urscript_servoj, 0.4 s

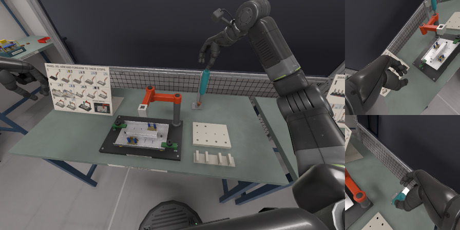R joints 79 39 -43 78 67 -87 26, 596 -242 360, -2 25 -97, 99 11 0, 50, tips 15 14 124, 23 79 125, 6 80 125, -10 40 67, -21 39 60. L joints 70 64 -31 97 90 -94 -6, 452 358 371, 0 0 -100, -82 57 0, 12, tips 15 -33 125, 24 -60 126, 6 -61 125, -10 -40 66, -22 -39 60. Torso joints 374. Base. Head -9 47. Camera 72 -12 616, 67 -11 -73, -15 -99 0
servoj([1.3851, 0.6828, -0.7466, 1.3655, 1.1754, -1.5219, 0.4605]) # right
rq_move(121) # right
set_thumb([0.015, 0.014, 0.124]) # right
set_index([0.023, 0.079, 0.125]) # right
set_middle([0.006, 0.080, 0.125]) # right
set_ring([-0.010, 0.040, 0.067]) # right
set_little([-0.021, 0.039, 0.060]) # right
servoj([1.2199, 1.1226, -0.5404, 1.7001, 1.5693, -1.6450, -0.1126]) # left
rq_move(222) # left
set_thumb([0.015, -0.033, 0.125]) # left
set_index([0.024, -0.060, 0.126]) # left
set_middle([0.006, -0.061, 0.125]) # left
set_ring([-0.010, -0.040, 0.066]) # left
set_little([-0.022, -0.039, 0.060]) # left
set_torso([0.374])
set_base([0.000, 0.000, 0.0000])
set_head([-0.1554, 0.8194])

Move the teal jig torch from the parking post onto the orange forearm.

servoj([1.3647, 0.7082, -0.7297, 1.3269, 1.1835, -1.5004, 0.4196]) # right
set_thumb([0.015, 0.013, 0.124]) # right
set_ring([-0.010, 0.040, 0.066]) # right
set_little([-0.021, -0.039, 0.059]) # left
set_base([0.000, 0.000, 0.0004])
